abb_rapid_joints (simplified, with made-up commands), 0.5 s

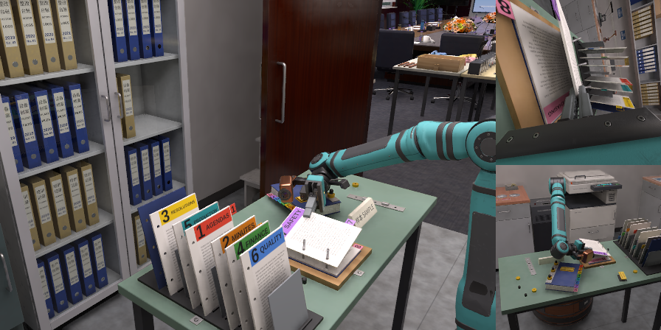R joints -1 0 119 59 105 -33, 507 190 87, -48 83 -30, -8 30 95, 4. Base. Camera -248 1011 695, 72 -58 -38, -62 -78 0
MoveAbsJ [-0.5,0.3,118.9,59.4,105.1,-33.4], v10, fine, tool0;
g_MoveTo 4.1;
Set_base [0.0,0.0,0.0];

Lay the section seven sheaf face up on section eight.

MoveAbsJ [-0.7,0.3,118.9,58.0,104.1,-32.9], v20, fine, tool0;
g_MoveTo 49.7;
Set_base [0.0,-0.1,0.0];
